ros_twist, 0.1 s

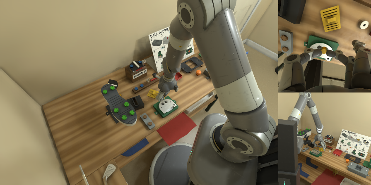R 389 -240 87, 0 0 -100, -22 -97 0, 12, tips 0 -21 158, 30 95 177, 0 15 160, -30 98 175. Base. Camera 271 315 875, 28 -52 -81, -88 -48 0

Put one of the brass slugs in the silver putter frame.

twist: {linear: {x: -0.045, y: -0.009, z: -0.067}, angular: {x: -0.01, y: -0.03, z: -0.16}}
gripper: {position: 0.000}
thumb: {thumb_x: 0.000, thumb_y: 0.000, thumb_z: 0.000}
index: {index_x: 0.000, index_y: 0.000, index_z: 0.000}
middle: {middle_x: 0.000, middle_y: 0.000, middle_z: 0.000}
ring: {ring_x: 0.000, ring_y: 0.000, ring_z: 0.000}
cmd_vel: {linear: {x: 0.000, y: 0.000}, angular: {z: 0.00}}
